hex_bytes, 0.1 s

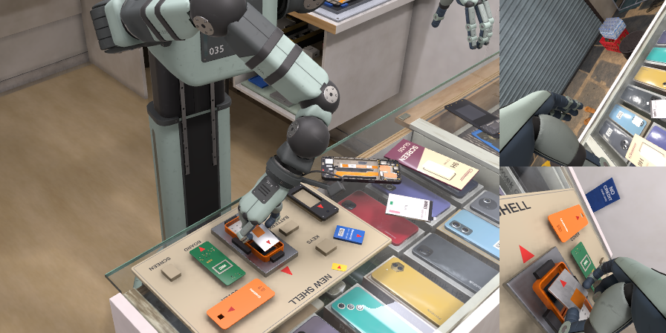R 16 773 821, -10 98 20, -75 6 -66, 20, tips 14 17 91, 14 61 92, 5 38 54, -8 36 48. L 373 501 1060, 0 100 0, -50 0 87, 81, tips 13 10 103, 18 -89 104, 3 -89 105, -11 -90 102. Base. Camera 818, 0 61 80, 100 0 0

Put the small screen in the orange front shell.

7FD8087F9800800800F16800800800800800800800800800800800800800800800800800800000800800800800800800800800800800800800800800800
